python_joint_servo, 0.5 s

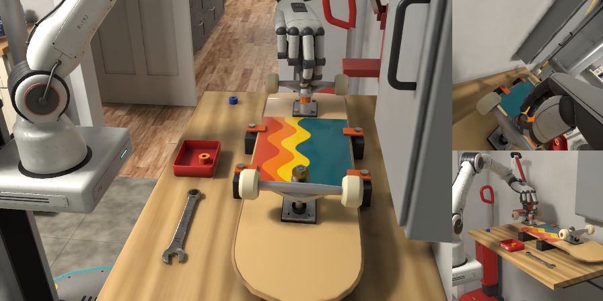R joints -36 36 71 -87 118 73, 644 194 141, 1 -26 -97, 29 -92 25, 19, tips 21 47 176, 34 87 178, 9 87 178, -14 57 94, -30 55 85. Torso joints 492. Base. Camera 647 -903 573, -16 85 -50, 99 16 -4
arm.servo_j([-0.626, 0.624, 1.247, -1.510, 2.056, 1.278])
arm.gripper.move(0.019)
arm.move_thumb(0.021, 0.047, 0.176)
arm.move_index(0.034, 0.087, 0.178)
arm.move_middle(0.009, 0.087, 0.178)
arm.move_ring(-0.014, 0.057, 0.094)
arm.move_little(-0.030, 0.055, 0.085)
torso.move(0.492)
base.move(0.000, 0.000, 0.000)

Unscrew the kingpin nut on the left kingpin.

arm.servo_j([-0.630, 0.565, 1.339, -1.467, 1.918, 1.270])
arm.gripper.move(0.000)
arm.move_thumb(0.022, 0.058, 0.175)
arm.move_index(0.033, 0.079, 0.177)
arm.move_middle(0.009, 0.079, 0.176)
arm.move_ring(-0.014, 0.057, 0.092)
arm.move_little(-0.030, 0.056, 0.083)
